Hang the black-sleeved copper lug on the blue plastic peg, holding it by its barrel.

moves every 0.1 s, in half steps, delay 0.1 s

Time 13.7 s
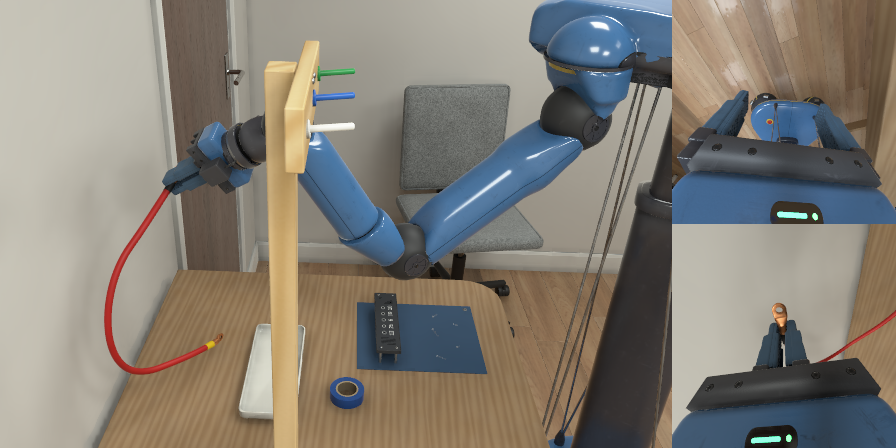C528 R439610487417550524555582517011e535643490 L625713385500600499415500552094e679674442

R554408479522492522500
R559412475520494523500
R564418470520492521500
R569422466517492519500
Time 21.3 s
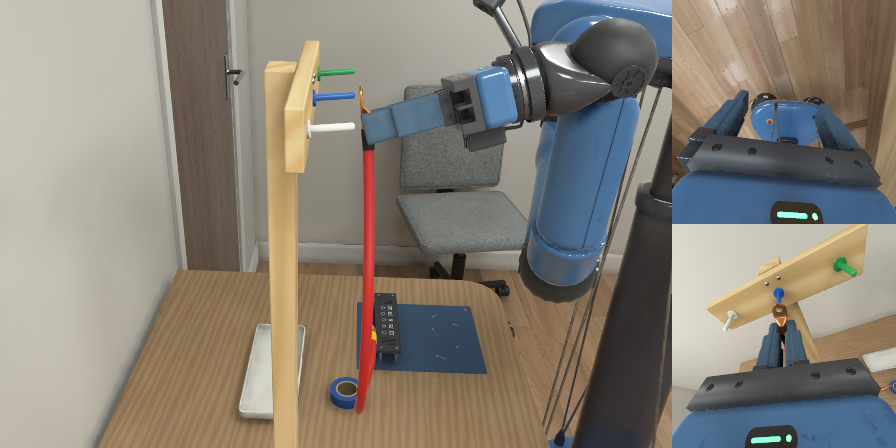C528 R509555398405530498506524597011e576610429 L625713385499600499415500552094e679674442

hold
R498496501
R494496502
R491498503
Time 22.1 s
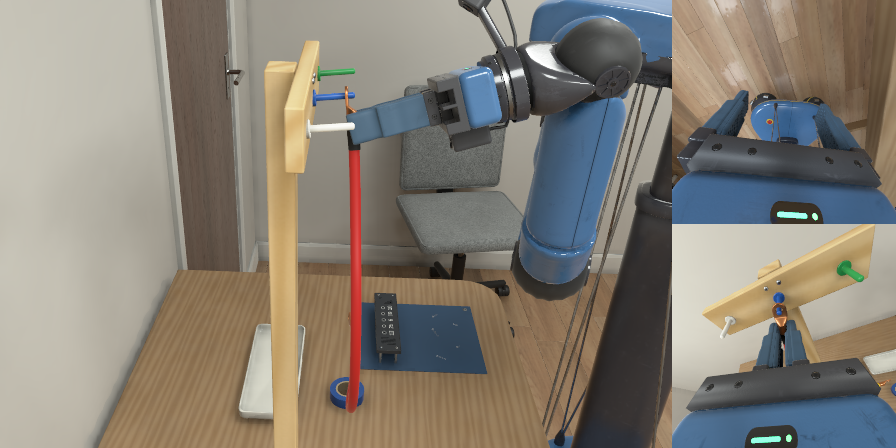C528 R505555398405530498506524597011e573610430 L625713385499600499415500552094e679674442

R482500502
R484500501
R489500499
R496500501
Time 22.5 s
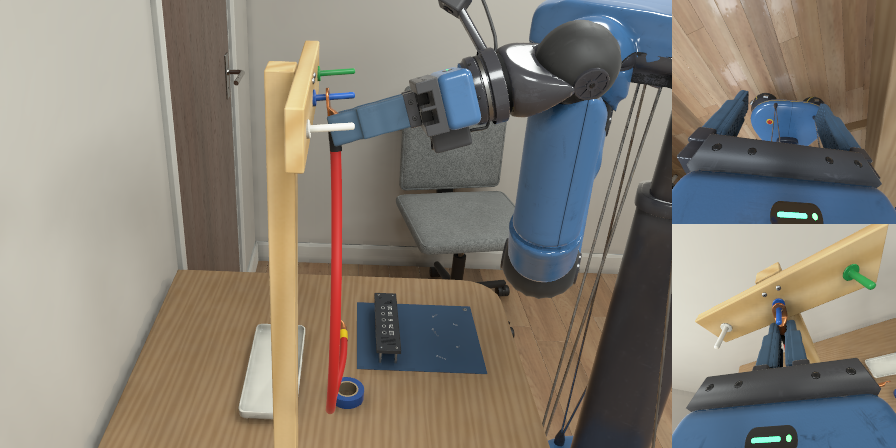C528 R501555398405530498506524597011e571610431 L625713385499600499415500552094e679674442

hold
hold
hold
hold
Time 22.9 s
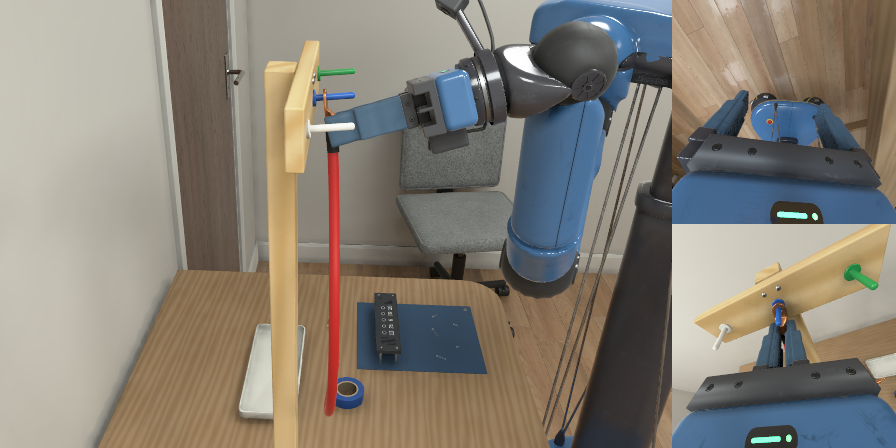C528 R501556398405530498506524597011e570610431 L625713385499600499415500552094e679674442

hold
hold
hold
hold
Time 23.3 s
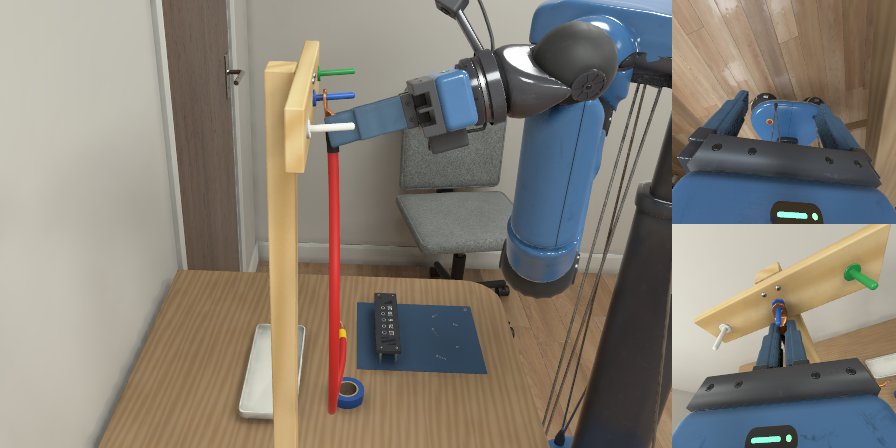C528 R501556398405530498506524597011e570610431 L625713385499600499415500552094e679674442

hold
hold
hold
hold
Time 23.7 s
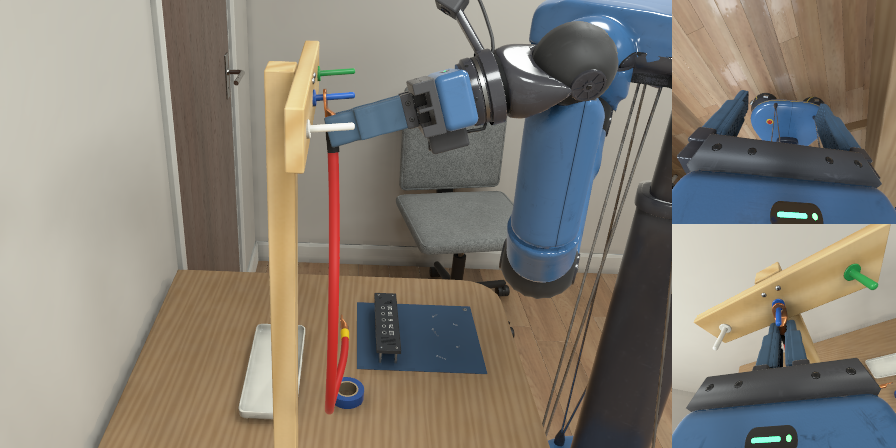C528 R501556398405530498506524597011e570610431 L625713385499600499415500552094e679674442

hold
R500498500500500500533
hold
hold
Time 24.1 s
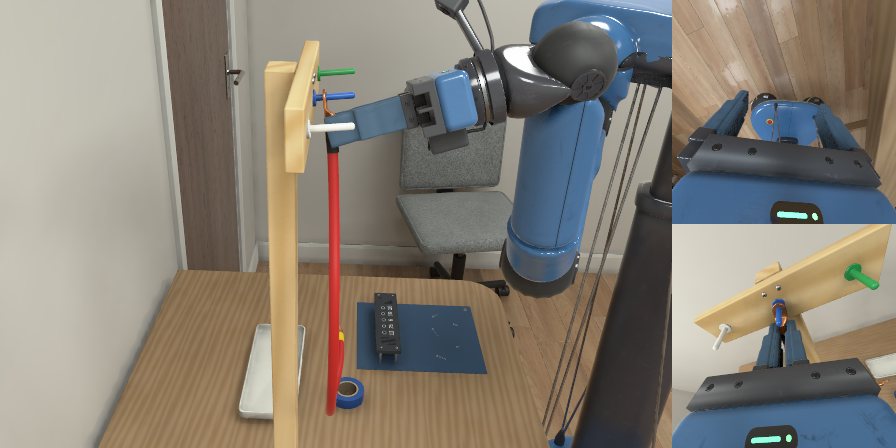C528 R501556398405530498506524597011e570610431 L625713385499600499415500552094e679674442

hold
hold
hold
hold
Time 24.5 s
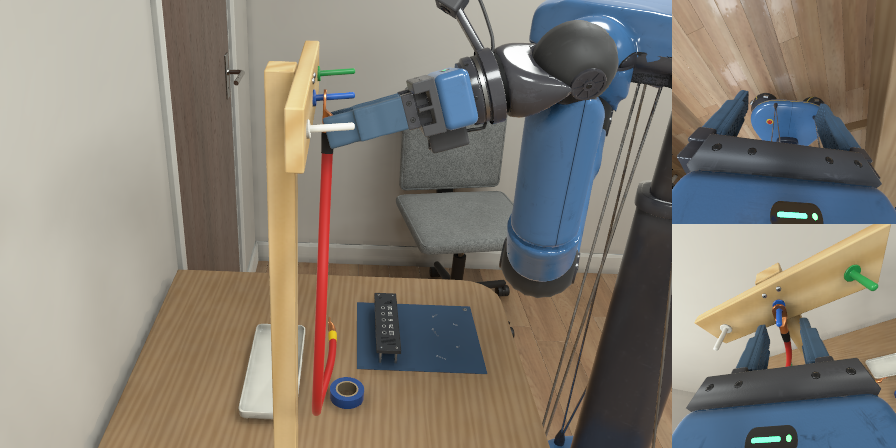C528 R501555398405530498506524597044e570610431 L625713385499600499415500552094e679674442

hold
R503500501500500500516
R513496502
R530494500500500500531
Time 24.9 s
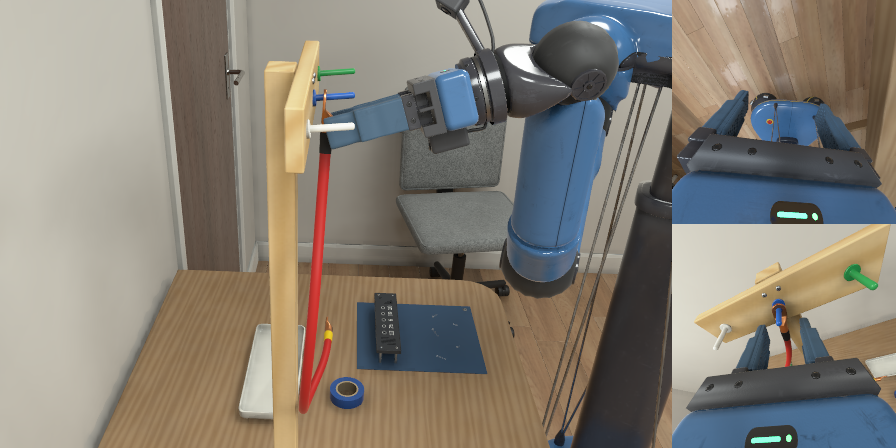C528 R501555398405530498506524597044e570610431 L625713385499600499415500552094e679674442

R554488498
R576484499500500500540
R589480499500500500529
R585480501500500500519
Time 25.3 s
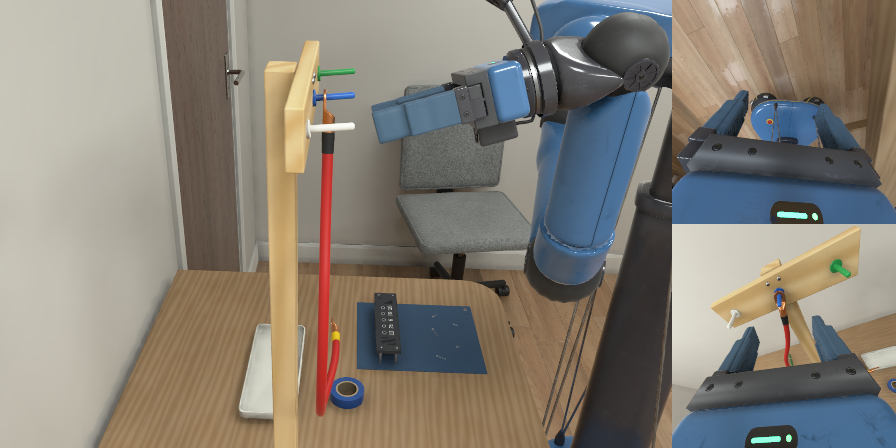C528 R514553398404530498505524597082e577610428 L625713385500600499415500552094e679674442

R568486500
R544492500
R522496501502502499500
hold
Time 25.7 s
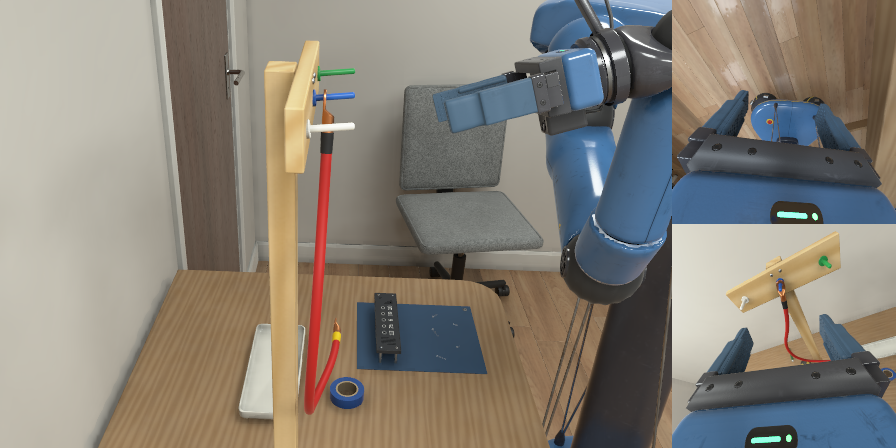C528 R528550398404530498505524597094e588608425 L625713385499600499415500552094e679674442

hold
hold
hold
hold
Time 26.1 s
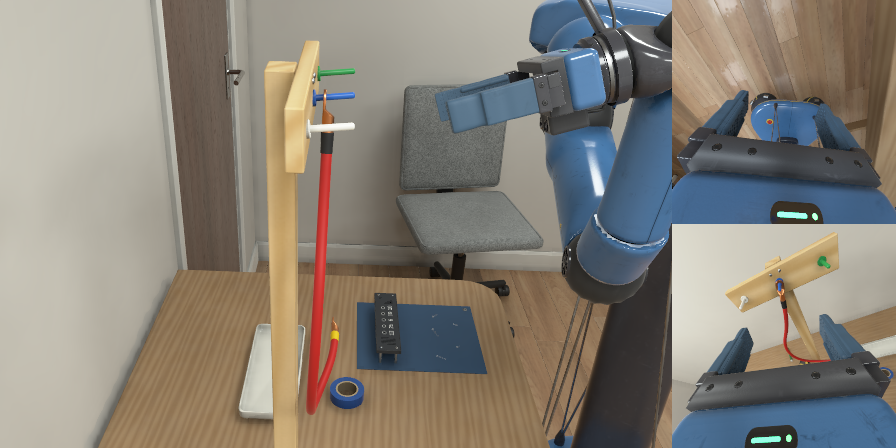C528 R528550398405530499506524597094e589608425 L625713385499600499415500552094e679674442

hold
hold
hold
hold
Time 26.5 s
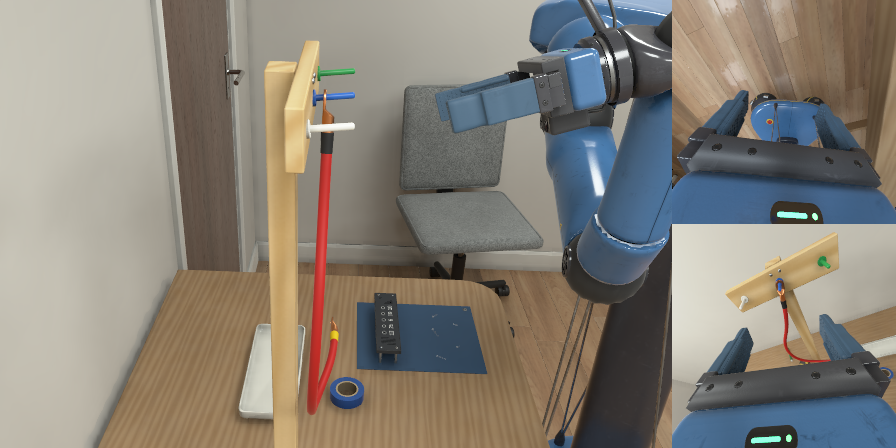C528 R528550398405530499506524597094e589608425 L625713385499600499415500552094e679674442

hold
hold
hold
hold
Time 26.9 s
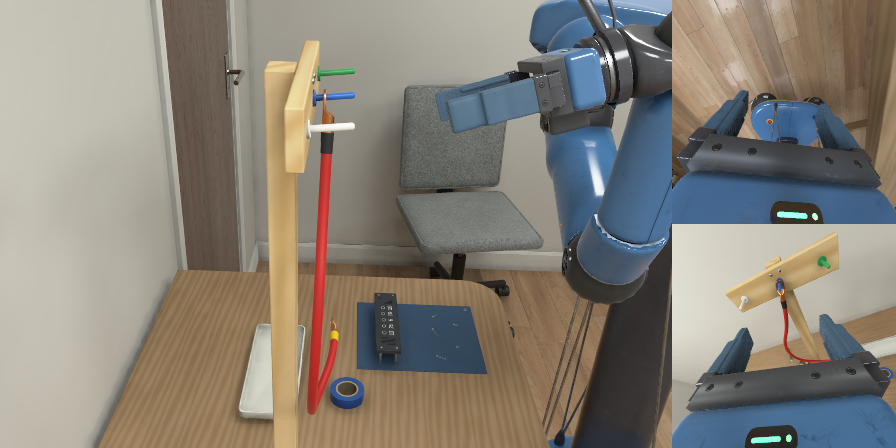C528 R528550398405530499506524597094e589608425 L625713385499600499415500552094e679674442

done
